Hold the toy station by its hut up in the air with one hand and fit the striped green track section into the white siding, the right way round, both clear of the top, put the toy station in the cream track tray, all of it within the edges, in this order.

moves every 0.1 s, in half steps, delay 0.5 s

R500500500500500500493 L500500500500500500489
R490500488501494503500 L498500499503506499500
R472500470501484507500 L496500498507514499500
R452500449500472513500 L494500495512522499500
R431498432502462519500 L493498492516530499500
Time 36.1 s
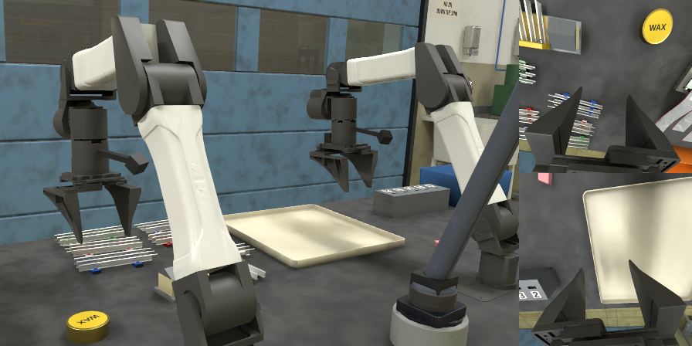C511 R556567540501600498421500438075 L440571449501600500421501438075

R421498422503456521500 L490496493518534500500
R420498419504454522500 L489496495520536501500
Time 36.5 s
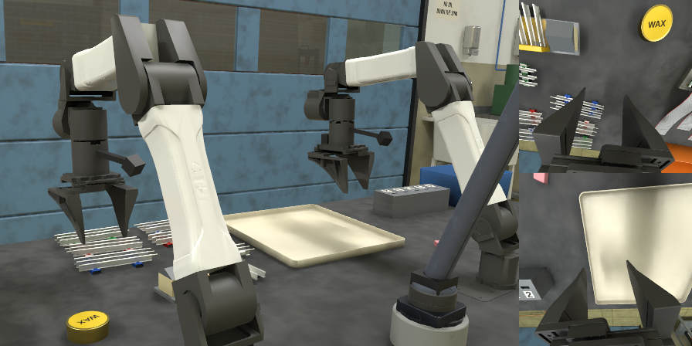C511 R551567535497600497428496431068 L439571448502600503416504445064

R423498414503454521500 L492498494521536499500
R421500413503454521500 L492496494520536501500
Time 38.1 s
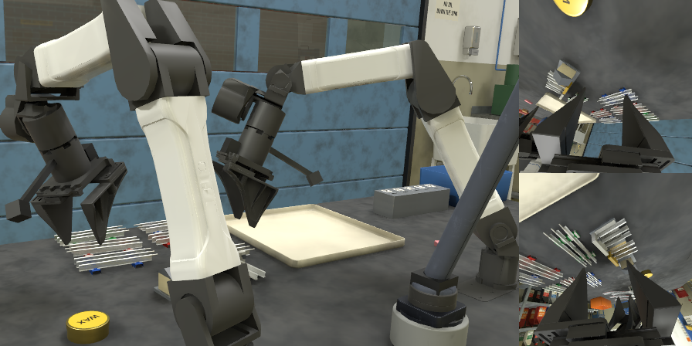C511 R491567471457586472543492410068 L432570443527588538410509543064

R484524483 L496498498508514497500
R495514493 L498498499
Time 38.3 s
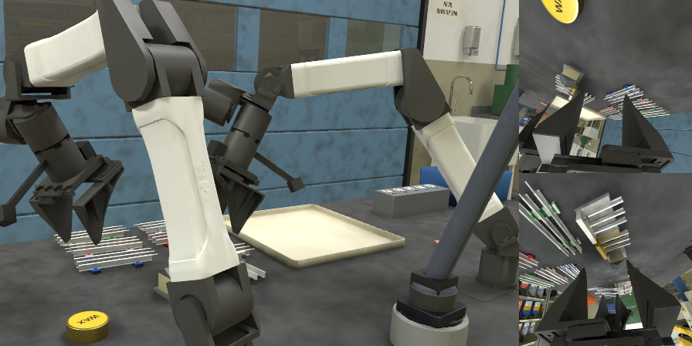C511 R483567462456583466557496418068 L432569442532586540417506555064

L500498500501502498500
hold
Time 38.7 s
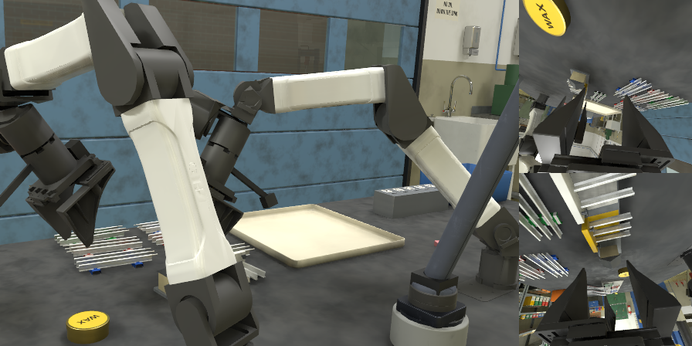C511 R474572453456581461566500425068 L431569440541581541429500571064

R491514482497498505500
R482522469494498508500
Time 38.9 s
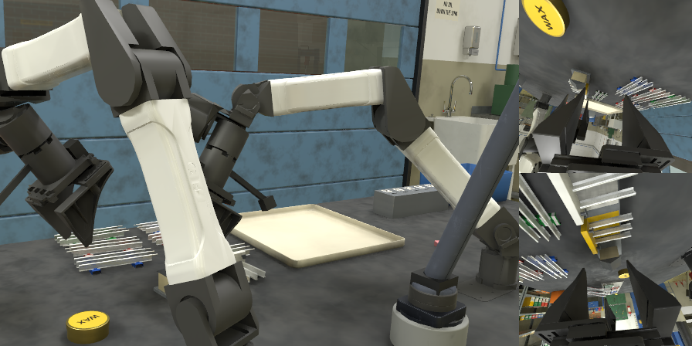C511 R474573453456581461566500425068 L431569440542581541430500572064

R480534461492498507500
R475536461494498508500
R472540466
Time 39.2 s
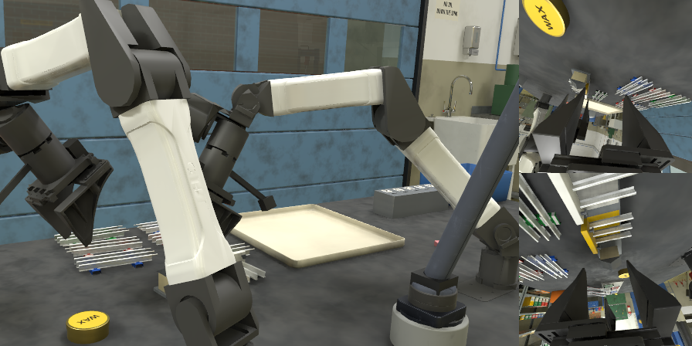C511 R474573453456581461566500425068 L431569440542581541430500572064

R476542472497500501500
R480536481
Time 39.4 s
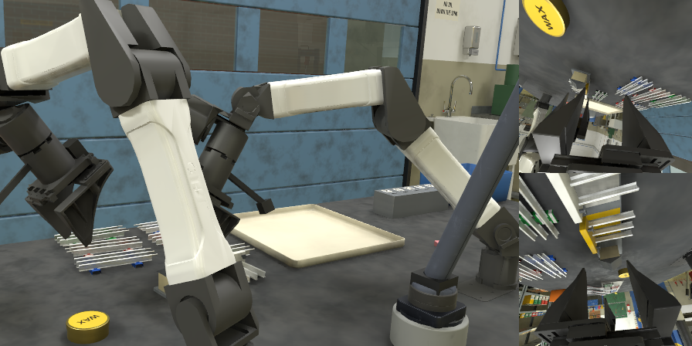C511 R473574451455580460567501426068 L431569440542581541430500572064

R487526487498500499460
R493512492500500500460
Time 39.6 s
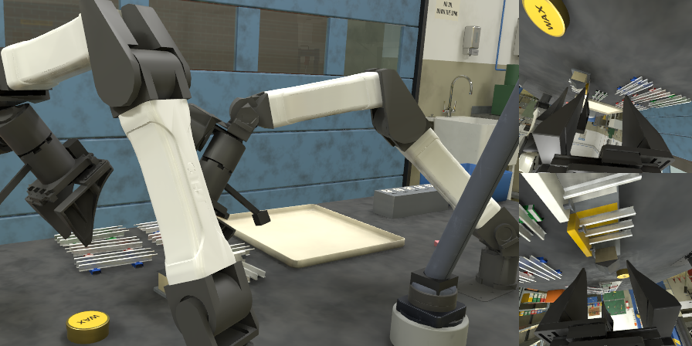C511 R471577448453578458567500426068 L431569440542581541430500572064

R496504496500500500472
hold
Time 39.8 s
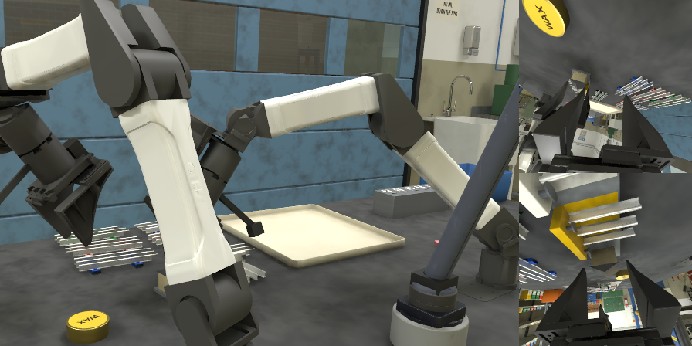C511 R468581444452576457567501426068 L431569440542581541430500572064

R497502496
hold
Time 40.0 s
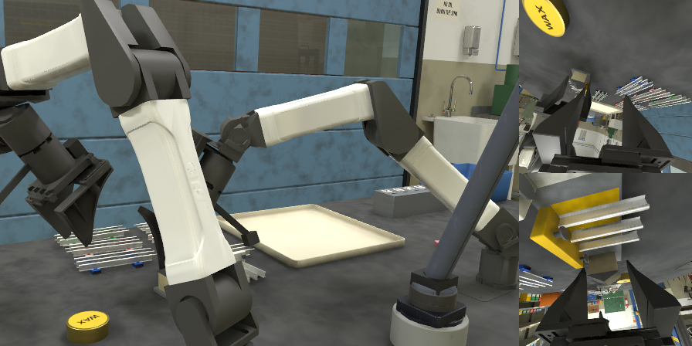C511 R466584443452576456567500426066 L431569440542581541430500572064

hold
R503482499
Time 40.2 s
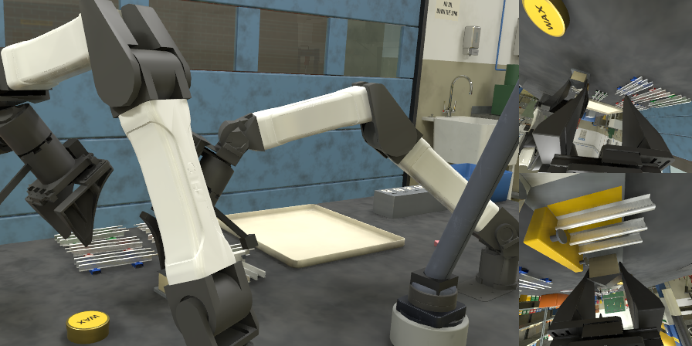C511 R466585443452576457567500426045 L431569440542581541430500572064

R507456504
R515430510499502502500
R521406520500508504500
R533402546498522508500
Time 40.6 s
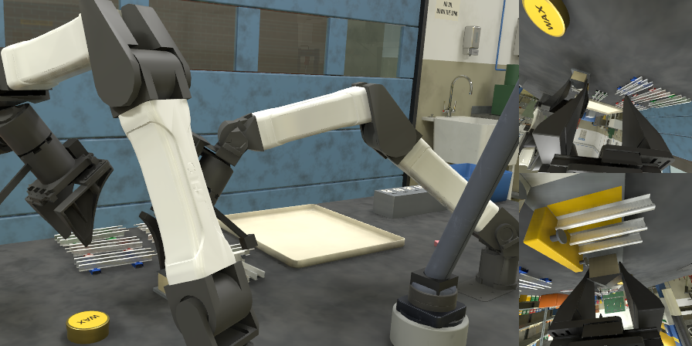C511 R466584443452576456567500426045 L431569440542581541430500572064

R547418571498536508500
R560446589497546505500
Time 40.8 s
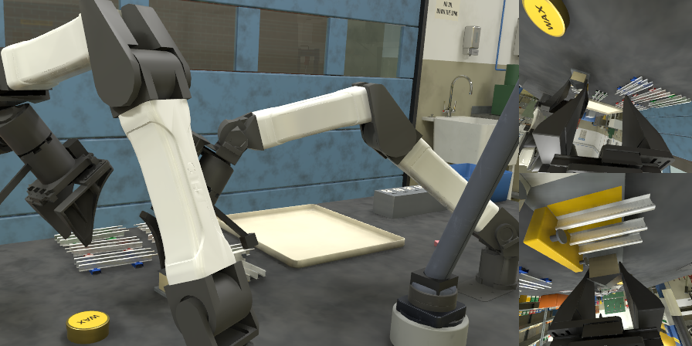C511 R466584443453577457567499426045 L431569440542581541430500572064

R563468592497552505500
R568484592498554504500
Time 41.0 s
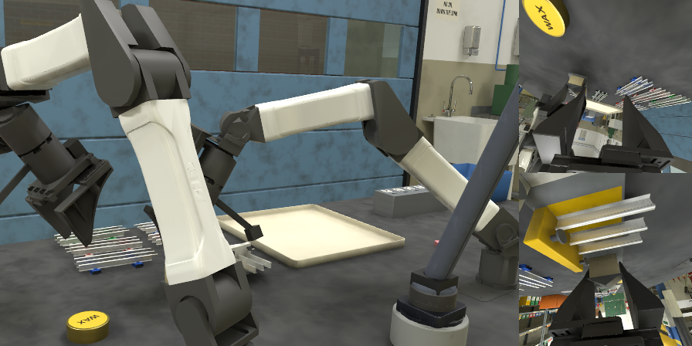C511 R470577445454578458566498424045 L431569440542581541430500572064

R569486589498552504500 L503500504
R567486590498552504500 L518502518500502500500
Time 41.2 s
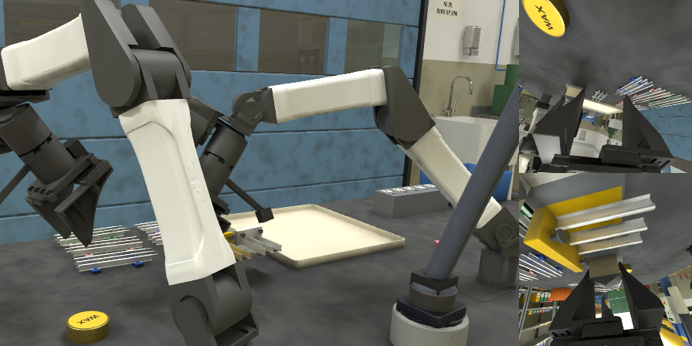C511 R474570452448577463557499418045 L431569440542581541430500572064

R564484591497552505500 L536502536500504500500
R563484592497554505500 L560502559500508500500
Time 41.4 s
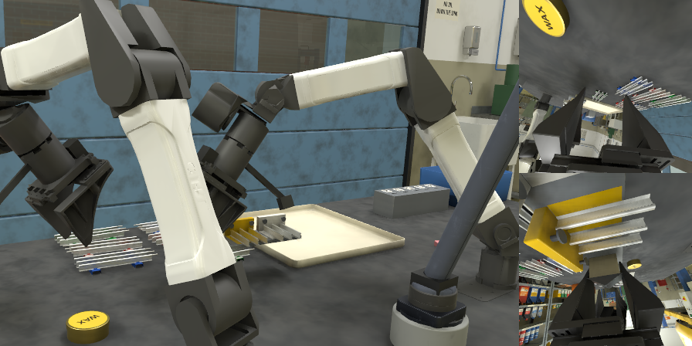C511 R479568459443577470545498411045 L431569440542581541430500572064

R565484593497554505500 L575502574502510501500
R567486594499554506500 L581502579502510501500
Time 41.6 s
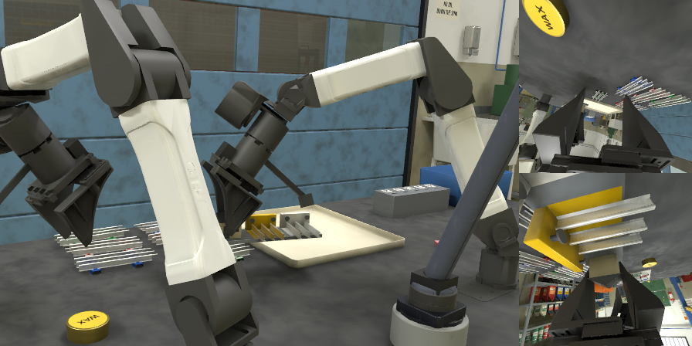C511 R487568468439577481528498404045 L431568440542581541431500572064

R567486594499554506500 L582504577502510501500
R569486595499554506500 L582504577500510500500
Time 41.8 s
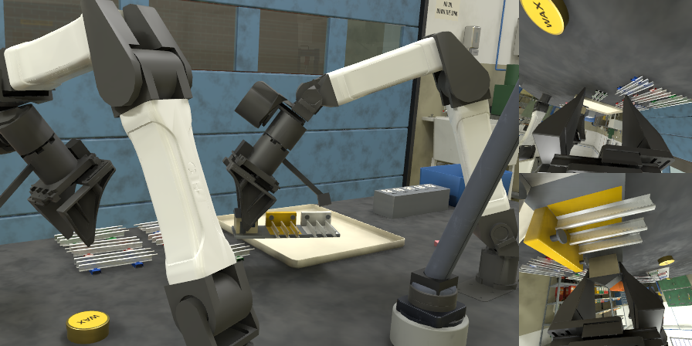C511 R494568477438578491510497401045 L433569442543581540431500572064

R567486594499554506500 L585504576501512498500
R569486595500554504500 L584504578501512498500
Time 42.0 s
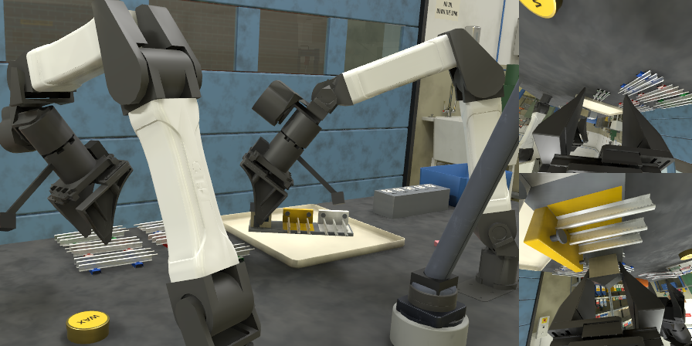C511 R503568489437578505487496401045 L441569451544581538434500575064

R569484595500552504500 L578510580500510500500
R572486597498552504500 L566524569500508500500
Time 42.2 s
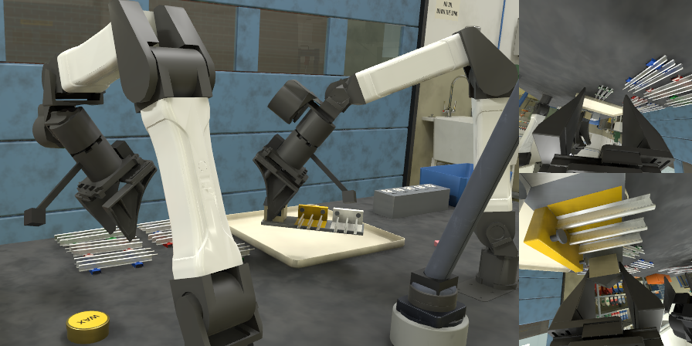C511 R508568496438578514473496404045 L447570457545581537436500577064

R573488595498552504500 L551536550
R562490576499544502500 L536538531
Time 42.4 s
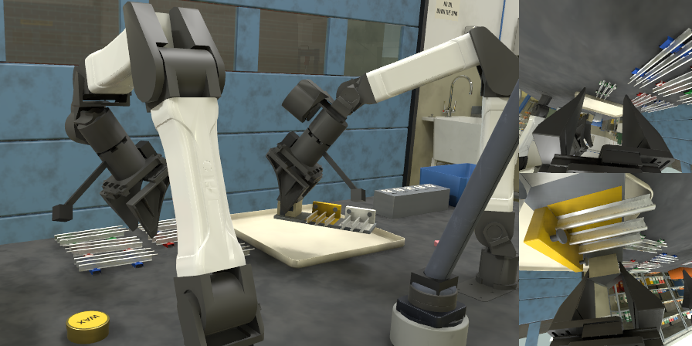C511 R516567505442578524456495410045 L455570465546581536438500579064

R545490552501532503500 L521534517
R525492531501520503500 L510524507
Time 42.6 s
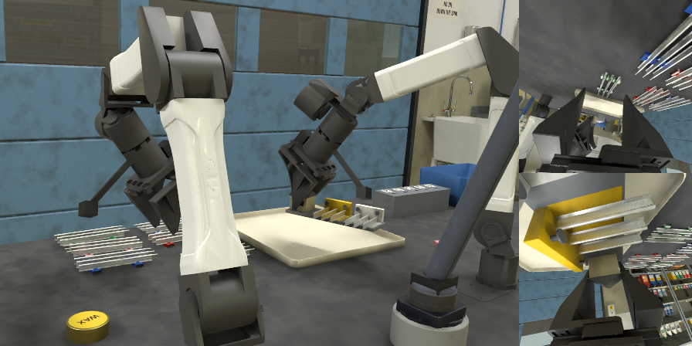C511 R523567514447578534440495420045 L463571473548581535442500581064

R509490513
hold
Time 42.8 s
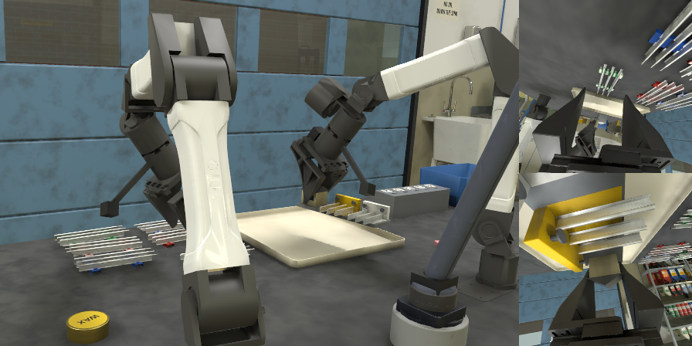C511 R530566524454578542427494432045 L470574479549581534443500582064

L501508498
hold
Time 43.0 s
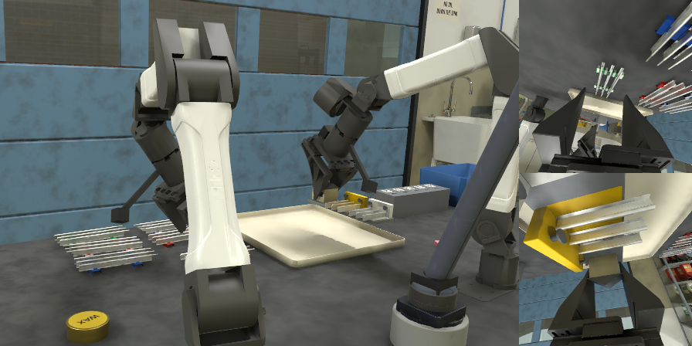C511 R536567531460578548418494443045 L473577482549581534444499583064

hold
hold
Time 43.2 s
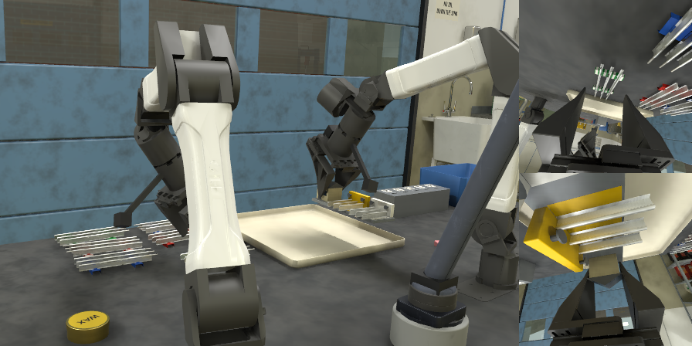C511 R538567533463578550415493447045 L473578483549580534444499583064

L513516505504502502500
L525526513508502502500
L533534514510502503500
L533532519512500504500
L528530521510500503500
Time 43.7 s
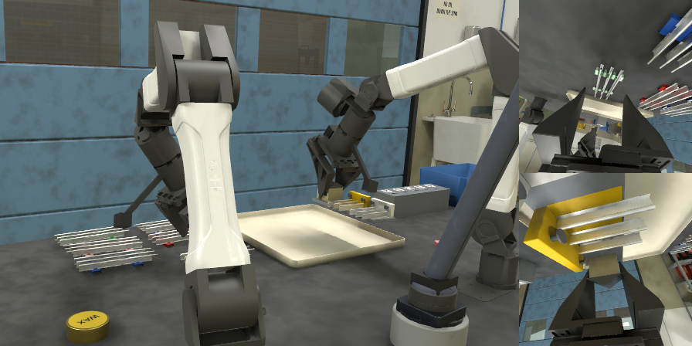C511 R538567533463579550415493447045 L473578483549580534444499583064

L521526520
L515520514
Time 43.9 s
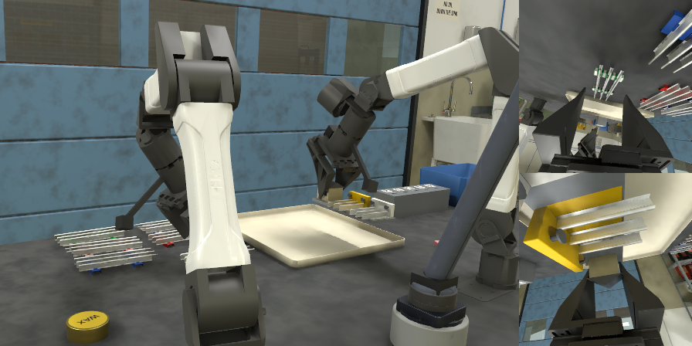C511 R538567533463579550415493447045 L475580484549580535444498583064

L512518508
L506516501
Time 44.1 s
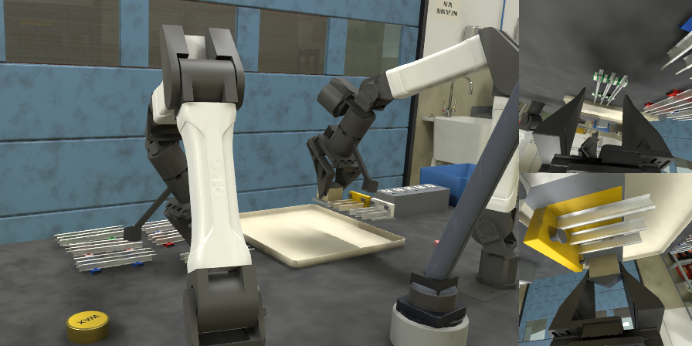C511 R538567533463579550415493447045 L478584485548579537445495583064

hold
hold
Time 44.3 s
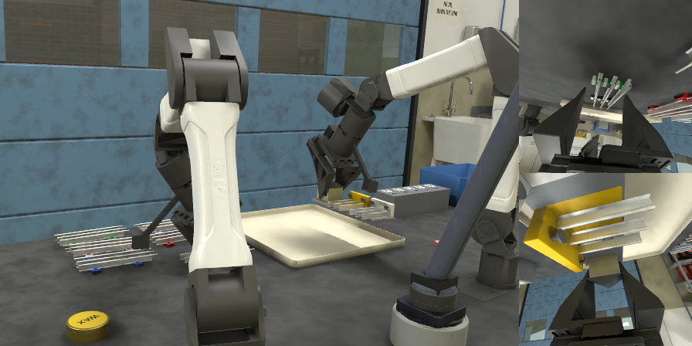C511 R538567533463579550415493447045 L481587487548579539445492583064

L502510496497500501461
hold
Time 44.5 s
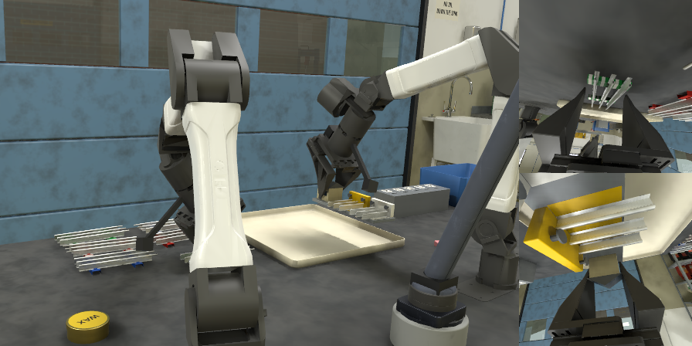C511 R538567533463579550415493447045 L482588489548578541445491583064

hold
hold
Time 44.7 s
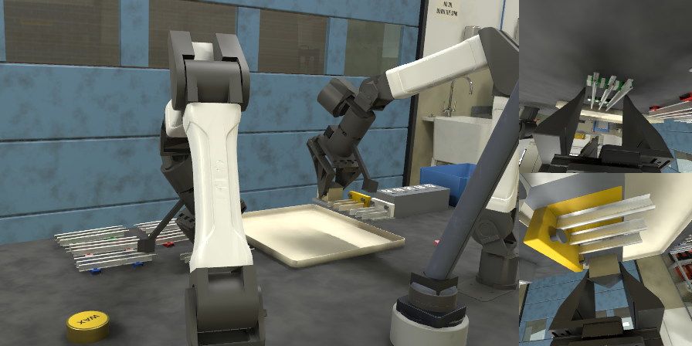C511 R538567533463579550415493447045 L482589489548578540445491583064

hold
hold
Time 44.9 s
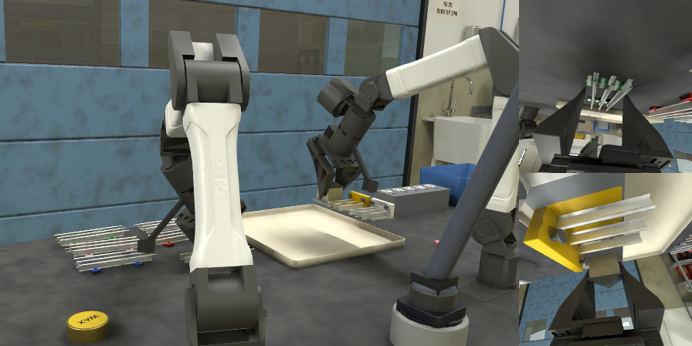C511 R538567533463579550415493447045 L482589489548578540445491583063

hold
hold
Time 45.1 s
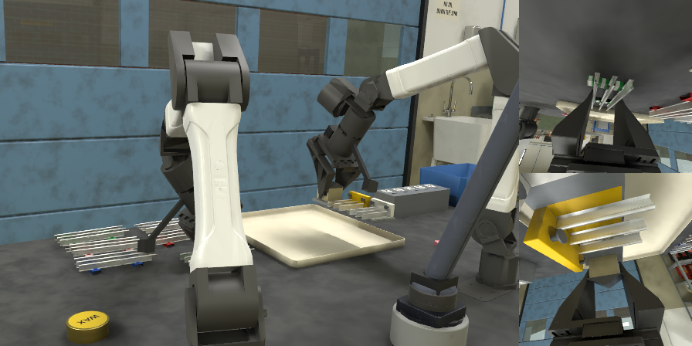C511 R538567533463579550415493447045 L482589489548578540445491583038

L498486495
L496462494
L500432491
L509414491
L543414490504502500500
L575432489505504498500
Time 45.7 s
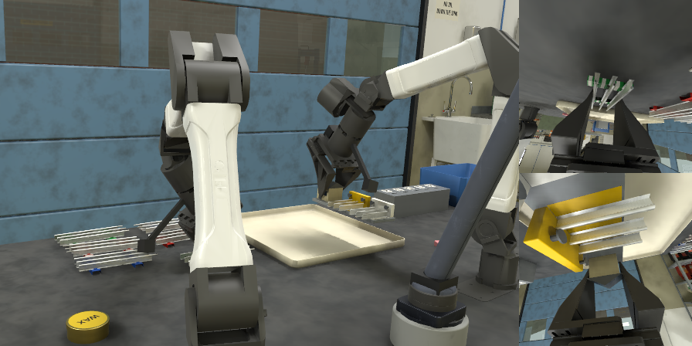C511 R538567533463579550415493447045 L482588489548578540445491583038

L601452486504506497500
L609466483502506496500
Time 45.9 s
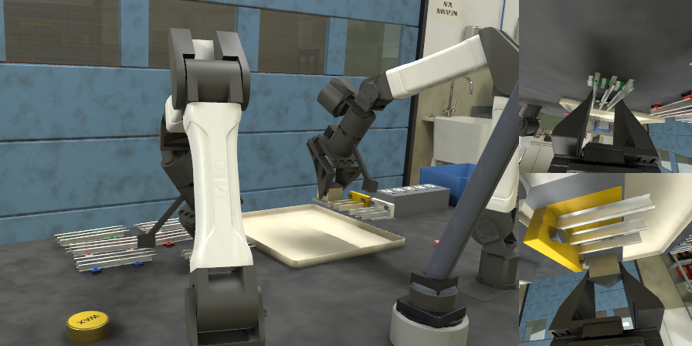C511 R538567533463579550415493447045 L482583487548579538445494583038

L612474483501504494500
L611474484503504495500
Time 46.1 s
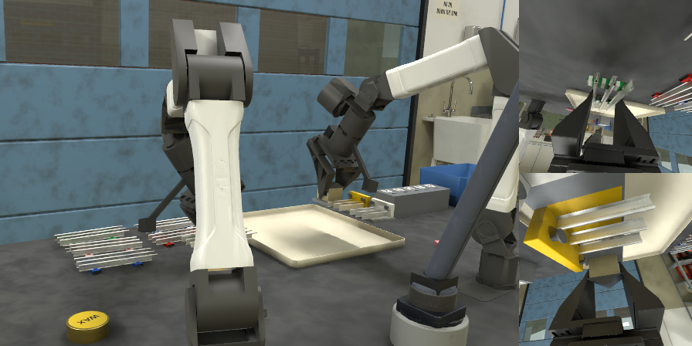C511 R538567533463579550415493447045 L484577486548579538445493583038

L602476493
L585480505504502497500
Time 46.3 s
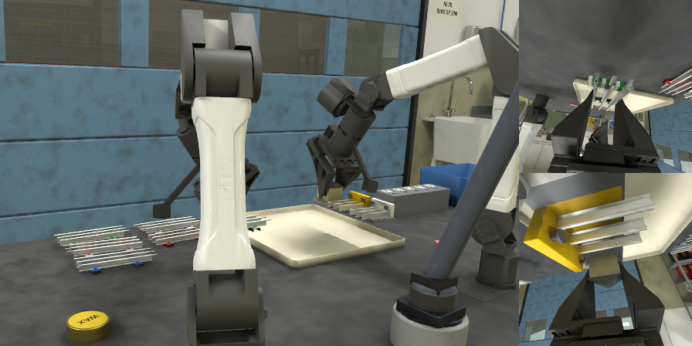C511 R538567533463579550415493447045 L493571485550578538447492584038

L562486511
L541486516
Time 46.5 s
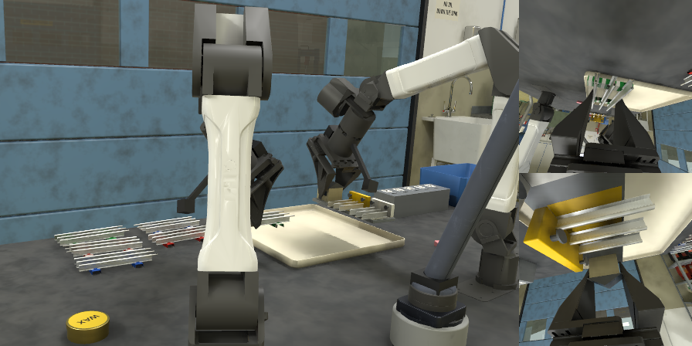C511 R538567533463579550415493447045 L504568484551577537448493585038

L521492515
L511496510
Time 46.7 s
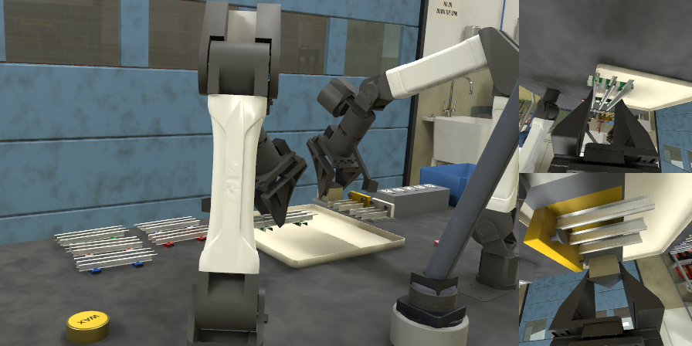C511 R538567533463579550415493447045 L515567482553576536449494586038

hold
hold
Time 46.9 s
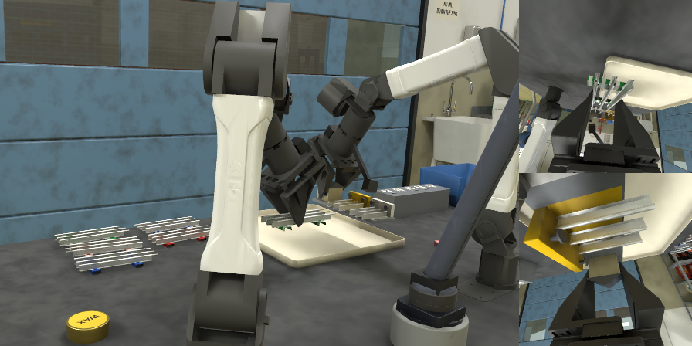C511 R538567533463579550415493447045 L523566482554576536449495586038

hold
hold
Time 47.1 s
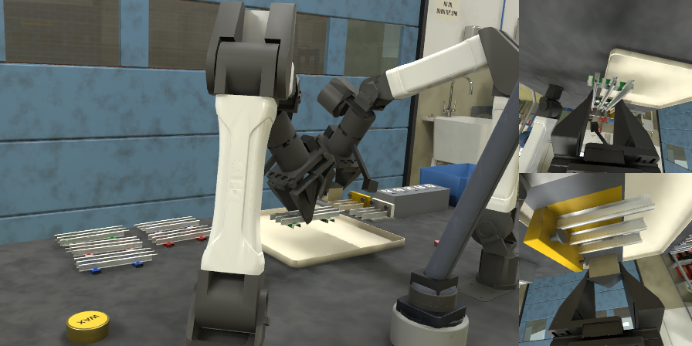C511 R538567533463579550415493447045 L526565484554576537449494586038

hold
L511500510
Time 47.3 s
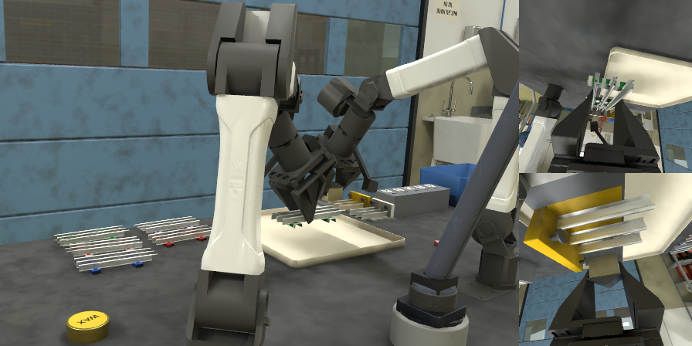C511 R538567533463579550415493447045 L526565484554576537450494586038

L518502513502500501500
L527504518501498503500
L530504520
L532502521501498503500
L529500519
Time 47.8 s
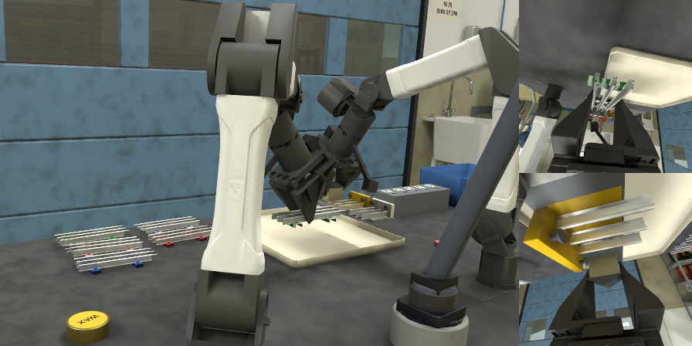C511 R538567533463579550415493447045 L526565484554576537450494586038

L521498515
L515498510
